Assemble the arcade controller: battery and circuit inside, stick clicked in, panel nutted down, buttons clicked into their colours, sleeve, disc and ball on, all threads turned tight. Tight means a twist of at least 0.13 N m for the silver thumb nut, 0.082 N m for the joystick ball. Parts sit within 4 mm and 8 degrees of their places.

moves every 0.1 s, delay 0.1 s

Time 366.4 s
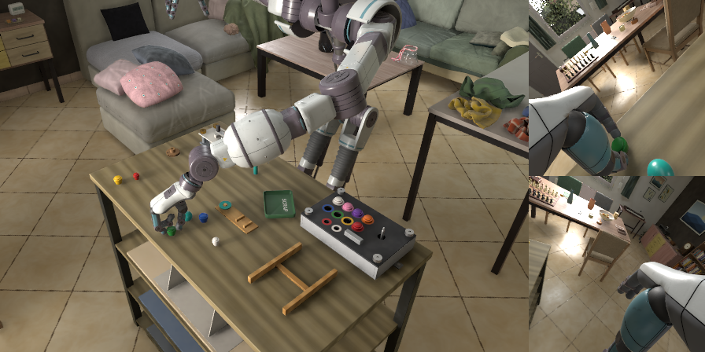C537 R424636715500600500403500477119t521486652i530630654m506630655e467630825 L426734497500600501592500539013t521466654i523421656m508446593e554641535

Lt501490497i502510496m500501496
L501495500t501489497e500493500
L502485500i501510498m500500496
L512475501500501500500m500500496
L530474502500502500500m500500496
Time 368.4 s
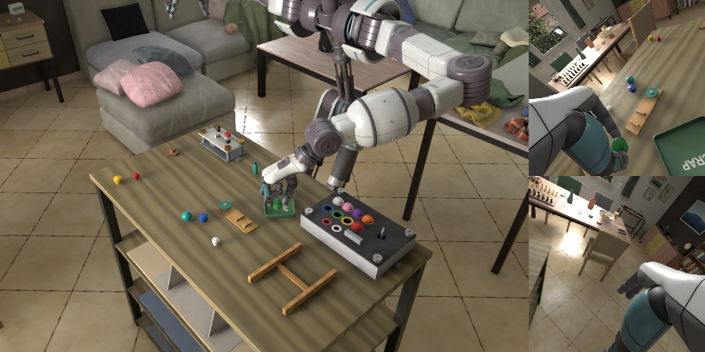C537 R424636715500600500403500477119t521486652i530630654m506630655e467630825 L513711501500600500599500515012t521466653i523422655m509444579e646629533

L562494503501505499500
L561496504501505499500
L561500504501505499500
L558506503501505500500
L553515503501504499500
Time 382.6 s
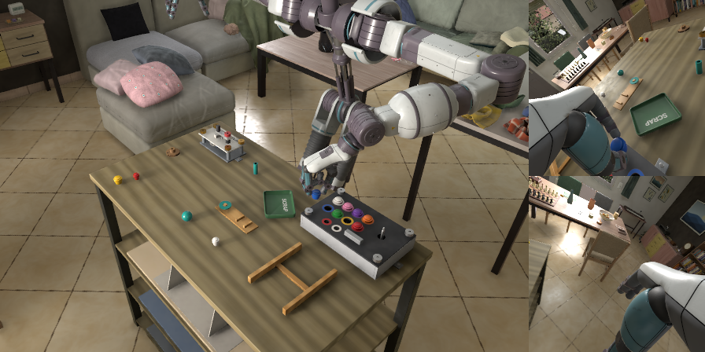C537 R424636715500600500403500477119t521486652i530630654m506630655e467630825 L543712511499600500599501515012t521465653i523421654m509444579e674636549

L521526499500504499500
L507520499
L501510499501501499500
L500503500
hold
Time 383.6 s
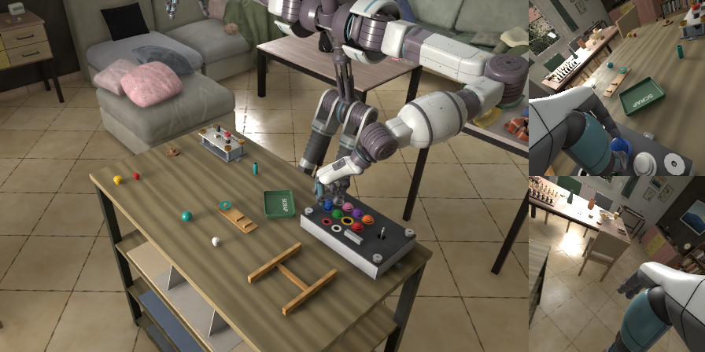C537 R424636715500600500403500477119t521486652i530630654m506630655e467630825 L548720510501600502599499511012t521465653i523421654m509444579e676636550

L500507501
L500506500
L500504500
hold
hold
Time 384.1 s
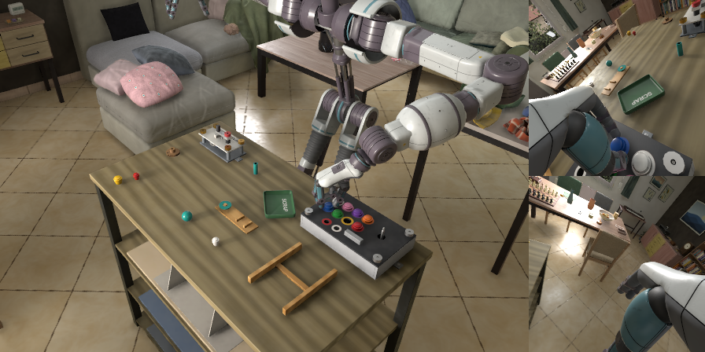C537 R424636715500600500403500477119t521486652i530630654m506630655e467630825 L548722510501600502599499511012t521465653i523421654m509444579e675636550

Lt501493499i501507499
Lt500498500i500502500
L500500500t500501500i500499500
hold
Lt500501500i500499500
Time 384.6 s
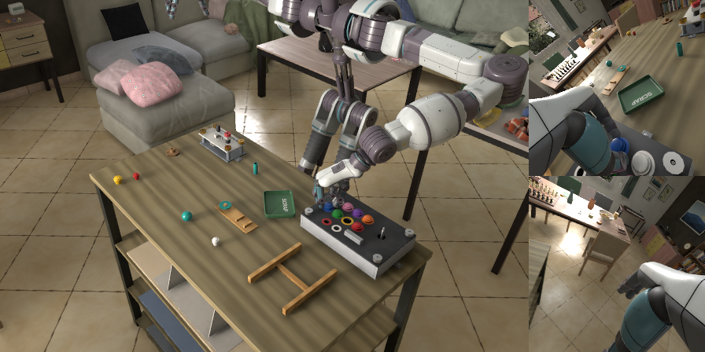C537 R424636715500600500403500477119t521486652i530630654m506630655e467630825 L548722510501600502599499511014t521467653i523420655m509444579e675636550

Li500499500
Lt500502500i499497500
hold
Li499497500
Lt501500500
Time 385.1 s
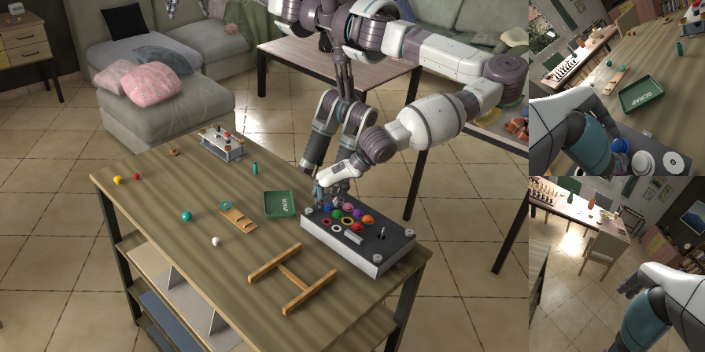C537 R424636715500600500403500477119t521486652i530630654m506630655e467630825 L548722510501600502599499511018t521469653i523417655m509444579e675636550

L500499500
L500492500t500499500
L500485500i500499500m500501502
L500487500t500501500m500501507
Lt500501500i500499500m500502509
L500499500m500501509
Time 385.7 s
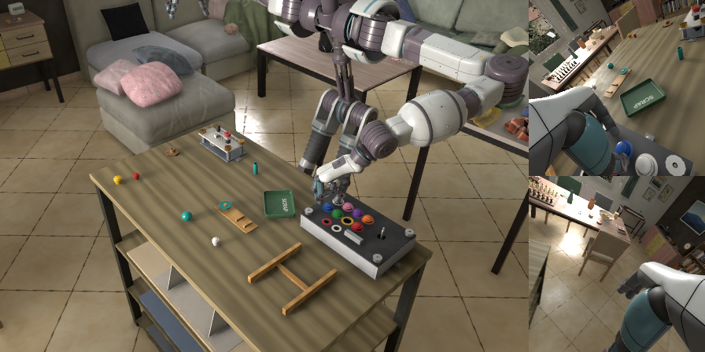C537 R424636715500600500403500477119t521486652i530630654m506630655e467630825 L548718510501600502599499511018t521469653i523415655m509446585e676636550

Lm500502505
Lm500500503
L501500499t500497500i500504500m500499503
L501500498499500500500t500496500i500505500
Lt500496500i500505500
L500501499t500496500i501505500
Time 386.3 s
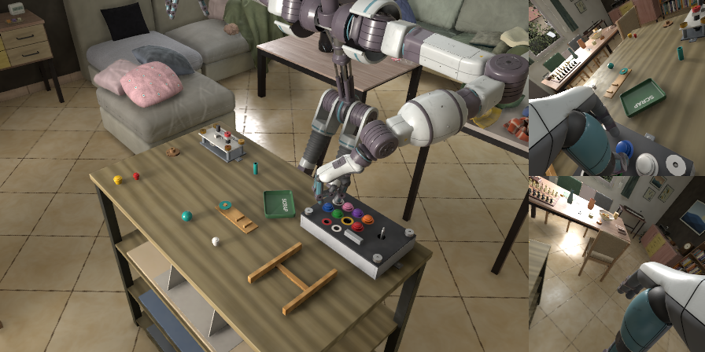C537 R424636715500600500403500477119t521486652i530630654m506630655e467630825 L548718510501600501599499511013t521466653i523418655m509446592e676636550

Lt500497500i501505500
Lt500497500i501505500
Lt500497500i501505500
Lt500496500i500505500
L500501500t500496500i500505500
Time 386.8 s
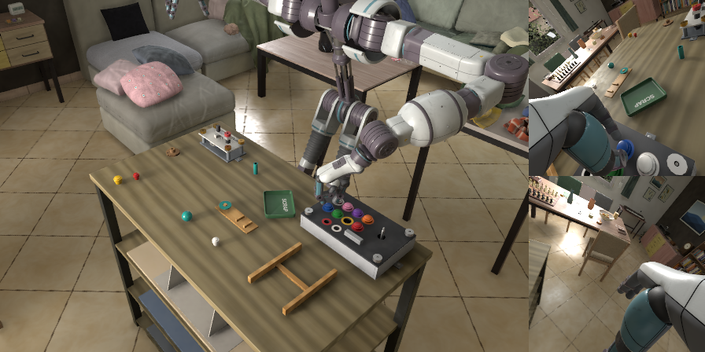C537 R424636715500600500403500477119t521486652i530630654m506630655e467630825 L548718510501600501599499511006t522462653i524425655m509446593e676636550

Lt500496500i500503500
L500502500t499496500
L500504500t500496500
L500507500t500498499i501504499
L500510500t501492498i502510497m500500497
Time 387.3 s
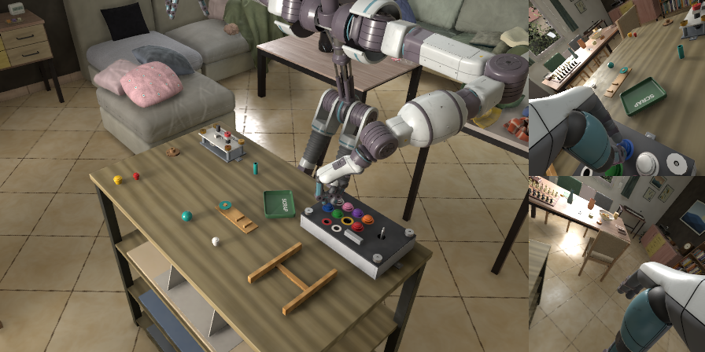C537 R424636715500600500403500477119t521486652i530630654m506630655e467630825 L548719510501600501599499511000t521456653i524430655m509446593e676636550

L500511500t500501500i499500500m500500501
L501514500500500500500t500496499i500504499m500500499
L502516500t501490497i501508497m500500497
L502516500t502486496i502512496
L502511500m500500496
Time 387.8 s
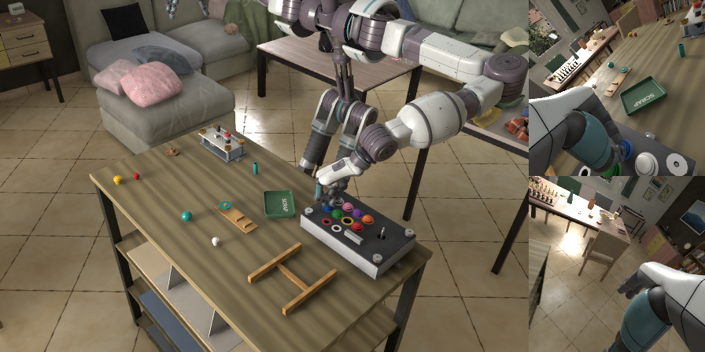C537 R424636716500600500403500477119t521486652i530630654m506630655e467630825 L548721510499600500599501511000t521455653i525433654m509446590e675636550

L502503500t501489497i501509497m500500496
L502499500t501494499i501504499m500500496
L502499500t501497500m500500496
L501499500t501497499i501505498
Li500504498m500499497
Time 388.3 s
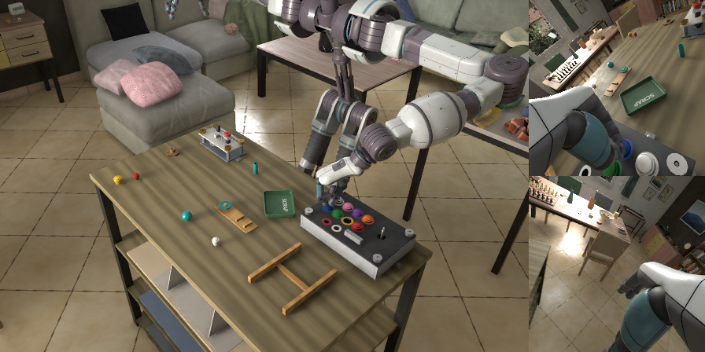C537 R424636715500600500403500477119t521486652i530630654m506630655e467630825 L548720510500600501599500511000t522451652i525433655m509446584e676636550

Lt500500499i500503499
L500499500t500501500i500502499
L497492499t500504501i500498500m500500502
L490485497t500511502i499490501
L475482492500499500500t500515501i498484501m500501509
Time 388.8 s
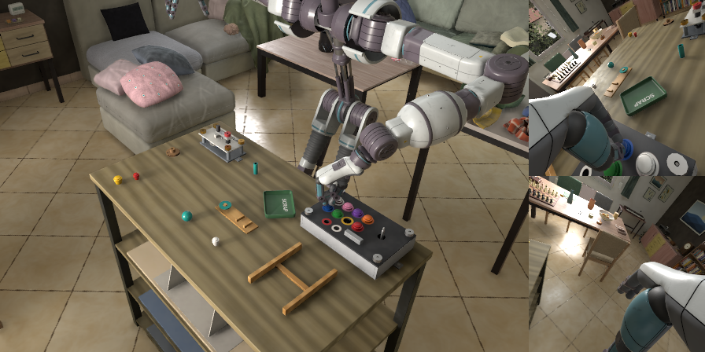C537 R424636715500600500403500477119t521486652i530630654m506630655e467630825 L547718509500600501599500511000t522453652i525432654m509445582e675636549

L460485488500498500500t500513501i498486501m500500505
L449491485500497500500i499492500e457488470
L445496483500497500500t500503500m500500503e451485470
L444497481499497500500m500500503e447484471
L445500483499496500500
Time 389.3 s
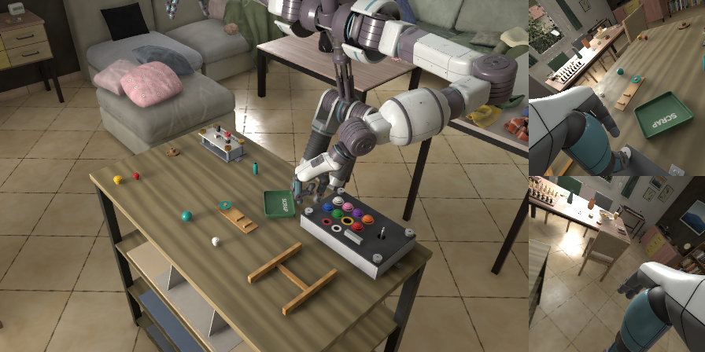C537 R424636715500600500403500477119t521486652i530630654m506630655e467630825 L525712503500600501599500515017t521468653i523416655m509445590e654630537

L445501483499496500500m500500502
L444501483499496500500
L444503483499496500500e444493483
L444504483499496501500e444494486
L445505483499497501500e441496488
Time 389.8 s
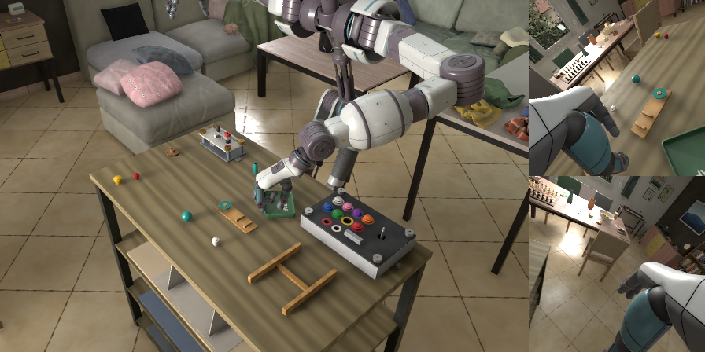C537 R424636715500600500403500477119t521486652i530630654m506630655e467630825 L500713496501600501598499521017t522468653i523416655m509446592e631627529

L445508483500497500500e441500491
L445510483499497500500e441504494
L447514483499496501500e441508496
L452521485499497501500e447512499
L461528487499497501500e453516501
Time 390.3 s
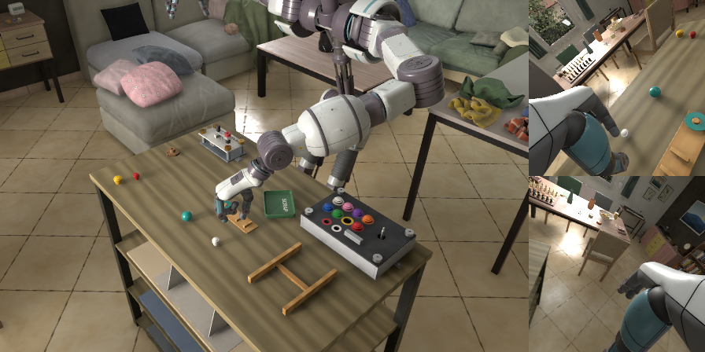C537 R424636715500600500403500477119t521486652i530630654m506630655e467630825 L470717487501600501596499527017t522468653i523416655m509446592e596628525

L476529492
L489523495
L499516499
hold
hold
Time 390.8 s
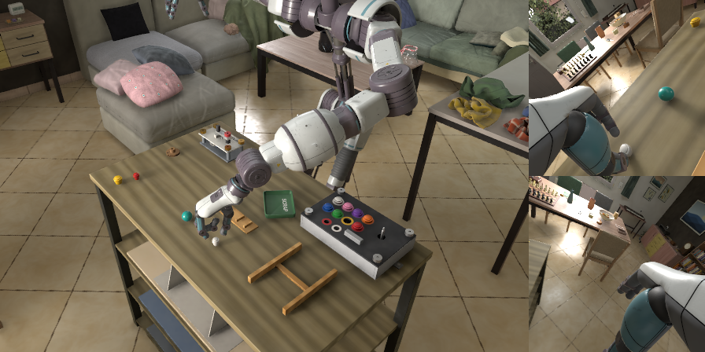C537 R424636715500600500403500477119t521486652i530630654m506630655e467630825 L461728485500600500596500529017t522468653i523416655m509446592e587634526

L501501500
hold
hold
hold
L500502500
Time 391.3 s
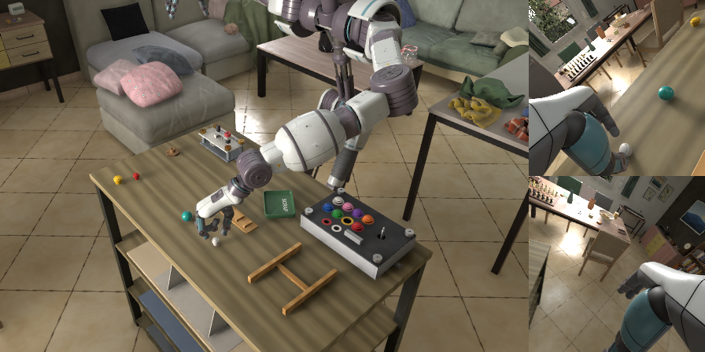C537 R424636715500600500403500477119t521486652i530630654m506630655e467630825 L461728485500600500596500529017t522468653i523416655m509446592e588634526

L500505500
L500507500
L500507500
L500506500
L500506500
